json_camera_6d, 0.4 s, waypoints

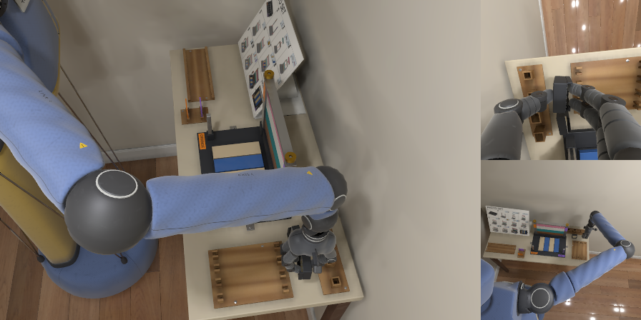R 171 269 1152, 1 58 81, -100 -1 2, 24, tips 0 -22 176, 15 22 177, -15 26 178. Base. Camera 2066, 0 -58 -81
{"arm": {"position": [0.171, 0.269, 1.152], "rotation": [-0.018, 0.813, -0.582, -1.000, -0.010, 0.017], "gripper": 0.024, "thumb": [0.000, -0.022, 0.176], "index": [0.015, 0.022, 0.177], "middle": [-0.015, 0.026, 0.178]}, "base": [0.000, 0.000, 0.000]}

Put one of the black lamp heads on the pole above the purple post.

{"arm": {"position": [0.101, 0.173, 1.124], "rotation": [-0.482, 0.711, -0.513, -0.876, -0.389, 0.284], "gripper": 0.009, "thumb": [0.000, -0.004, 0.168], "index": [0.015, 0.009, 0.173], "middle": [-0.015, 0.010, 0.173]}, "base": [0.000, 0.000, 0.000]}
